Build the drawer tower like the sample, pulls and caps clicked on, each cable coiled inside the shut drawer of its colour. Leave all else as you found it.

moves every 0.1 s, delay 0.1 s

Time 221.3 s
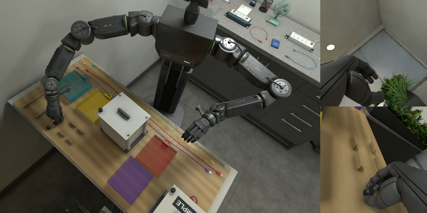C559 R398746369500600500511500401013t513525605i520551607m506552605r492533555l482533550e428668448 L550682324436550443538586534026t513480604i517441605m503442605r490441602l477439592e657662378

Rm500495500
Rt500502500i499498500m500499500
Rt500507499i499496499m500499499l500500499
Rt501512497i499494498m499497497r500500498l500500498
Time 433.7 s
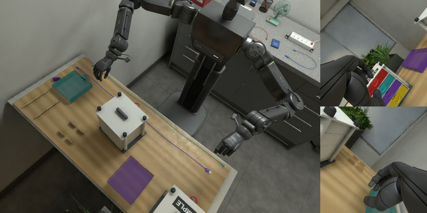C559 R445714417485597480439475424019t512524604i517556605m503556605r490555602l477557591e484653513 L585688311466586461574550545015t514480590i514441592m505464562r492466555l482467550e683677372

R441529536510497493500e498509489
R443528535509497494500
R447526532508497494500
R456521526507498495500
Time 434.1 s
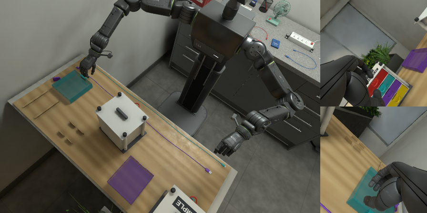C559 R424725430493599491441489420019t512524604i517556605m503556605r489555602l477557591e483658508 L585688311466586461574550545015t514480590i514441592m505464562r492466555l482467550e683677372

R468516519505498496500
R483510512
R493505506
hold
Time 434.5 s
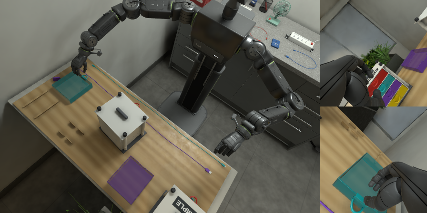C559 R416730435497600495442495419019t512524604i517556605m503556605r490555602l477557591e483663503 L585688311466586461574550545015t514480590i514441592m505464562r492466555l482467550e683677372

hold
R501499501
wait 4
R502499500
hold
hold
R502499501
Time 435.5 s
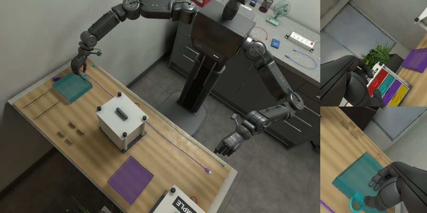C559 R415730435497600495442494419019t512524604i517556605m503556605r490555602l477557591e483663503 L585688311466586461574550545015t514480590i514441592m505464562r492466555l482467550e683677372

hold
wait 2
R501503501
R501508501
R501516501
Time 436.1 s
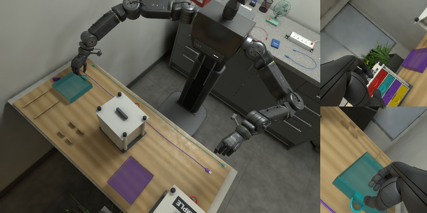C559 R416730435497600495442494419019t512524604i517556605m503556605r489555602l477557591e483663503 L585688311466586461574550545015t514480590i514441592m505464562r492466555l482467550e683677372

R500521501501500500500
R500523501
R500522501
R501517501
